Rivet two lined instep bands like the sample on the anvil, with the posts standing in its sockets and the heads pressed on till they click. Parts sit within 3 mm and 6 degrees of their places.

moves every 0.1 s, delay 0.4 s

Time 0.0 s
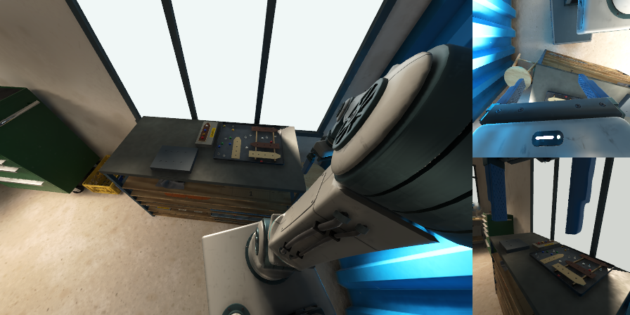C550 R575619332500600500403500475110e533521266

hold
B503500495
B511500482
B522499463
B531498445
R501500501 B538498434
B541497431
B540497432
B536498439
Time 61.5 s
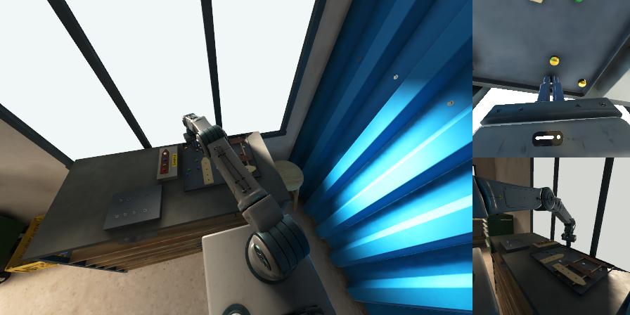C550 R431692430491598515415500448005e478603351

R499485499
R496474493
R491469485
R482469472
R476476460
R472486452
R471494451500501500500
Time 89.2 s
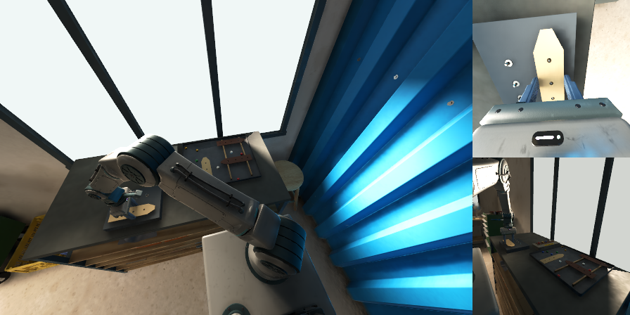C550 R381685315500600500524500403051e450573304

R500501501
hold
hold
R501501500500500500510
R501501500500500500509
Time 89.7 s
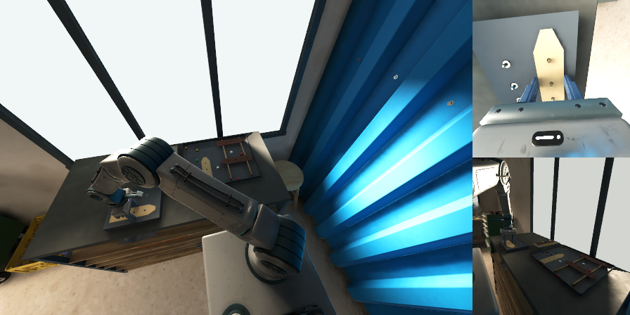C550 R381687315500600500524500403051e450574304

hold
hold
R500498500
R500492500
R504484503500503500500
R511477510500507500500
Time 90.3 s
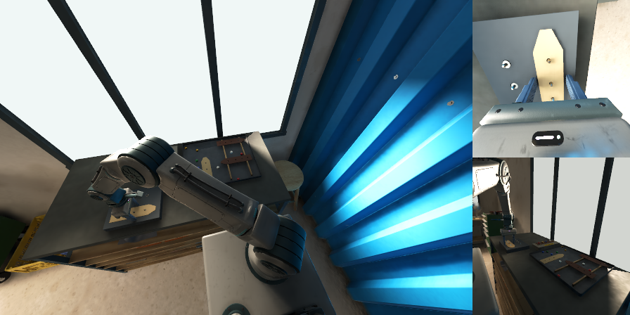C550 R381687315500600500524500403060e450574304

R522477519500512500506
R531482527500517500500
R538490532500521500500
R540496534500522500500
R541499534500522500500
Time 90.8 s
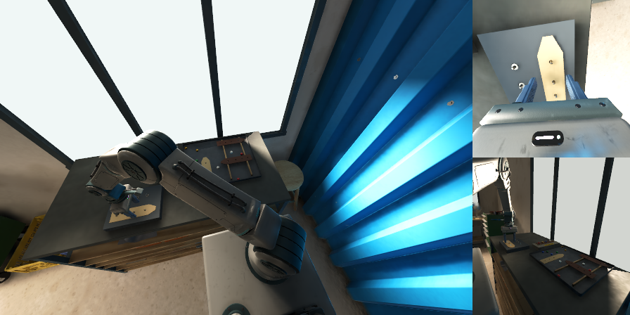C550 R384680318500600500517500402060e452570304

R540500534500521500500
R540500535500521500500
R541500535500522500500
R541500535500522499500
R541499535500522499500
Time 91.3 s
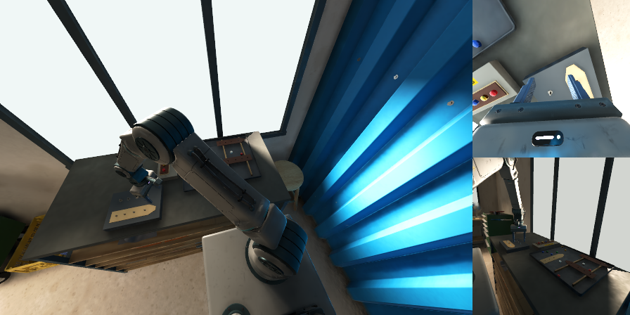C550 R403677335500600500481500402066e463559310

R540500535500521500500
R540500534500521500500
R541500534500522500500
R541499535500522500500
R541502535500522500500
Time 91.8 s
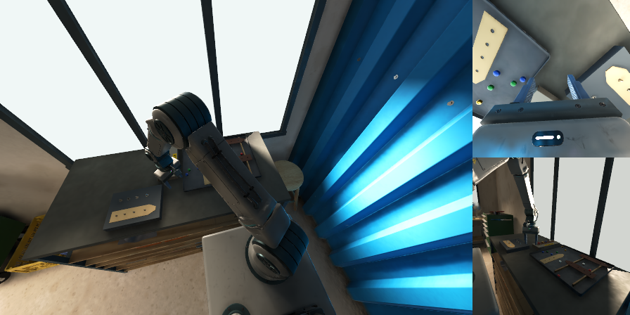C550 R424677353500600500445500417066e472554316

R540506534500521500500
R536514531500521500500
R530521526500521500500
R520525518500519500500
R511523510500514500500
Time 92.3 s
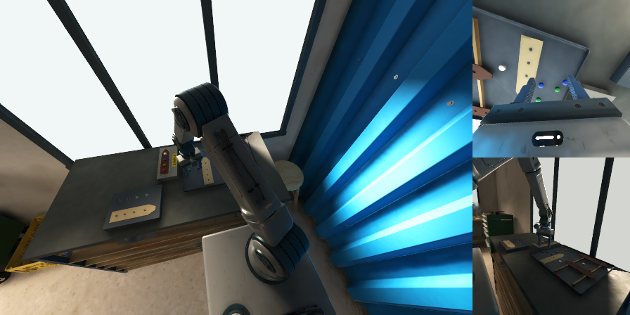C550 R445677371500600500417500444066e481553324

R504517503500508500500
R502511501
R500505500
hold
hold
